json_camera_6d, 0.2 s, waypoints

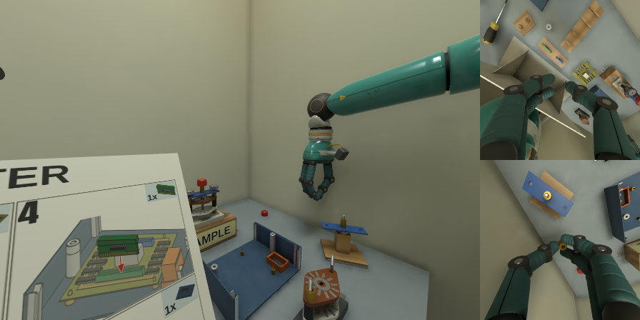R 215 94 449, -1 99 11, -95 2 -30, 1, tips 0 -9 145, 12 10 146, -12 7 147. L -294 -54 137, 0 99 10, 24 -10 97, 16, tips 0 17 146, 12 -16 147, -12 -16 146. Base. Camera 277, 0 -99 -11
{"right": {"position": [0.215, 0.094, 0.449], "rotation": [0.301, 0.107, -0.948, -0.954, 0.025, -0.300], "gripper": 0.001, "thumb": [0.000, -0.009, 0.145], "index": [0.012, 0.010, 0.146], "middle": [-0.012, 0.007, 0.147]}, "left": {"position": [-0.294, -0.054, 0.137], "rotation": [-0.971, -0.026, 0.236, 0.238, -0.097, 0.966], "gripper": 0.016, "thumb": [0.000, 0.017, 0.146], "index": [0.012, -0.016, 0.147], "middle": [-0.012, -0.016, 0.146]}, "base": [0.000, 0.000, 0.000]}

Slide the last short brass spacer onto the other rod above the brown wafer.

{"right": {"position": [0.214, 0.092, 0.447], "rotation": [0.301, 0.109, -0.947, -0.954, 0.027, -0.300], "gripper": 0.000, "thumb": [0.000, -0.005, 0.144], "index": [0.012, 0.007, 0.145], "middle": [-0.012, 0.003, 0.145]}, "left": {"position": [-0.296, -0.054, 0.134], "rotation": [-0.971, -0.025, 0.236, 0.237, -0.100, 0.966], "gripper": 0.016, "thumb": [0.000, 0.017, 0.146], "index": [0.012, -0.016, 0.147], "middle": [-0.012, -0.016, 0.146]}, "base": [-0.012, 0.025, -0.037]}
